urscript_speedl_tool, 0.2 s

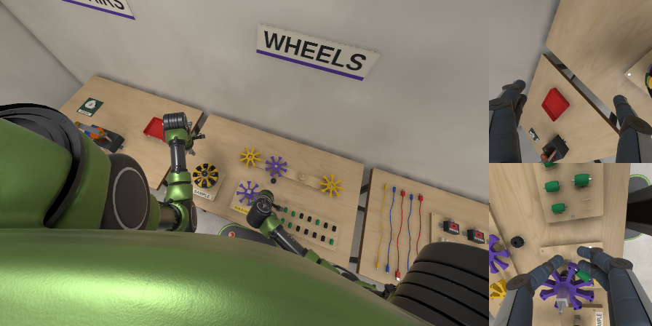R 91 923 197, 5 99 10, -41 11 -91, 20, tips 0 -19 146, 12 18 147, -12 18 147. L -263 817 490, -8 83 55, 12 56 -82, 126, tips 0 75 145, 12 -74 147, -12 -74 147. Base. Camera 1033, 0 91 40, 100 0 0

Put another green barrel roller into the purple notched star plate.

speedl(in_tool([0.057, -0.024, 0.037, 0.00, 0.16, 1.13]), a=5) # right
rq_move(215) # right
set_thumb([0.000, 0.000, 0.000]) # right
set_index([0.000, 0.000, 0.000]) # right
set_middle([0.000, 0.000, 0.000]) # right
speedl(in_tool([0.000, 0.000, 0.000, 0.00, 0.00, 0.00]), a=5) # left
rq_move(0) # left
set_thumb([0.000, 0.000, 0.000]) # left
set_index([0.000, 0.000, 0.000]) # left
set_middle([0.000, 0.000, 0.000]) # left
set_base([0.000, 0.000, 0.00])
